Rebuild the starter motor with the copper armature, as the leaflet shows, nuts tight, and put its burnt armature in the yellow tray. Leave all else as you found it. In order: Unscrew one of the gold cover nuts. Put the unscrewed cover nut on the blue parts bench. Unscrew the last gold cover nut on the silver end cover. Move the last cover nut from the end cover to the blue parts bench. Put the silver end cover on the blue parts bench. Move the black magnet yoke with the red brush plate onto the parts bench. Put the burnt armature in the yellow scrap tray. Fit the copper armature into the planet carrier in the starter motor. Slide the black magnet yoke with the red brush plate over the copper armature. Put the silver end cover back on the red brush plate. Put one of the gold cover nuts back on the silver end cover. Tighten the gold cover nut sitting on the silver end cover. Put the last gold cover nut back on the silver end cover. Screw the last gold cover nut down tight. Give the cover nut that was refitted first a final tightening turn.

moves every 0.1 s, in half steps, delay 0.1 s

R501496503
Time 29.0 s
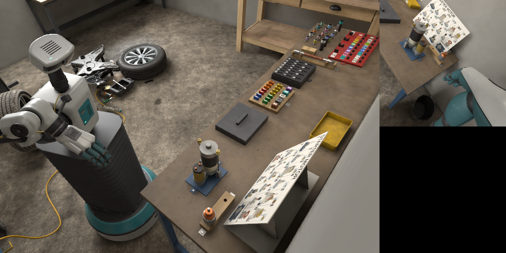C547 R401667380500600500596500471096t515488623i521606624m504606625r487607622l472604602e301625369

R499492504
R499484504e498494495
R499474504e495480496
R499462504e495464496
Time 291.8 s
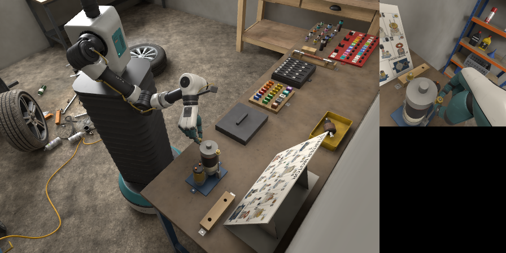C547 R492692411521596484481487403007t515531624i515562626m507545562r490543556l478542551e426695470

R502494501495390528500t500501500i500502499m500500502r500499502l500499501
R502496501491392520500t501500501i500502500m500499507r500498506l501498505
R499496502491394514500m500499504r500498504l501497505
R499494502493400508500t500499500m499499507r500497504l501499506
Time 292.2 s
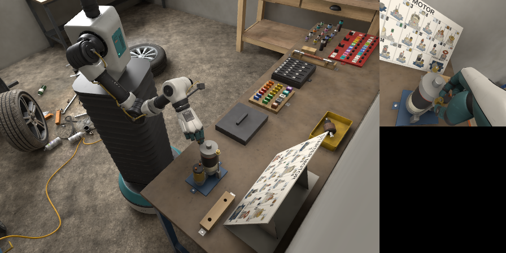C547 R492692411512599493550488414008t515531624i515564625m507544565r490542558l478541552e419698462

R500496500494410504500i500499500m499500505r500499505
R499498502497416501500m500500505l500500503
R499496504497416501500r500501503
R499496504497414501500m500500502l500500501
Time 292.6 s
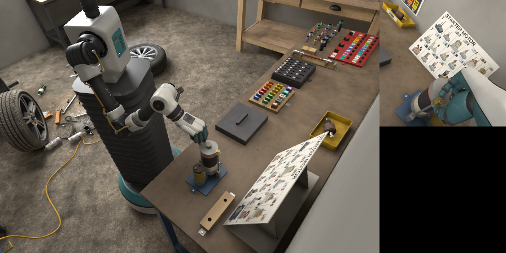C547 R492692410511599495593488466009t515530624i516564626m506543572r490540564l479539558e405697438

R499498502496410501500r500500501
R500498500492402497500
R500496500487398494500
R498496499485396488500
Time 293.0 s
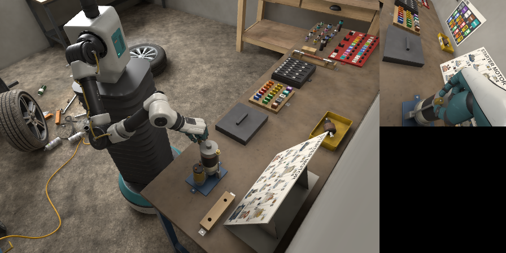C547 R492692411514599498590488542008t515530624i516564626m506543574r490540566l479539559e396681413

R497496501485396482500
R496498501485396476500
R496498499487398470500
R494498498492398461500
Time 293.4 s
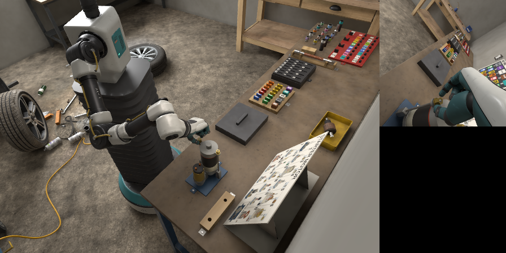C547 R492692411526597501543488589008t515530624i516564626m506543574r490540566l479539559e403677411

R494498498497408461500
R496498499500446477500
hold
hold
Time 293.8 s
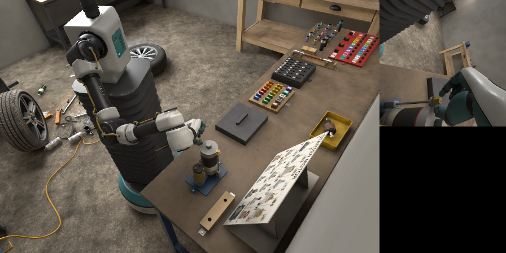C547 R492692411543588519482488598008t515530624i516564626m506543574r490540566l479539559e412673411

hold
hold
hold
R497498501
